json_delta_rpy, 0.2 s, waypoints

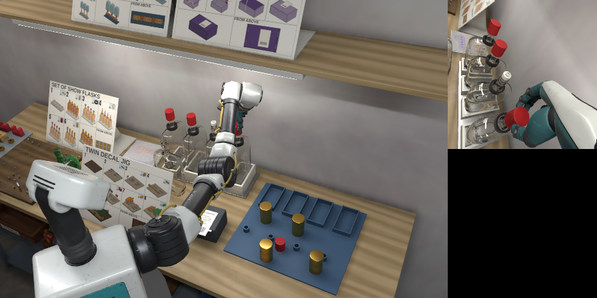R 573 -602 309, 0 0 -100, 100 3 0, 28, tips 15 25 124, 24 68 125, 6 69 125, -10 40 61, -21 40 55. Base. Camera -673 -129 1328, 72 -24 -65, -38 -92 -8

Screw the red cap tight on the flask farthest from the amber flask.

{"arm": {"position": {"x": 0.4, "y": 0.4, "z": -2.5}, "rotation": {"roll": 0.0, "pitch": 0.1, "yaw": -6.0}, "grip": 0.14, "thumb": {"thumb_x": 1.0, "thumb_y": 20.6, "thumb_z": -5.5}, "index": {"index_x": -1.5, "index_y": -9.6, "index_z": -2.2}, "middle": {"middle_x": -0.1, "middle_y": -10.2, "middle_z": -3.1}, "ring": {"ring_x": 0.0, "ring_y": 0.0, "ring_z": -2.1}, "little": {"little_x": 0.0, "little_y": 0.5, "little_z": -2.0}}, "base": {"forward": -0.1, "left": -0.1, "turn_left": 0.0}}
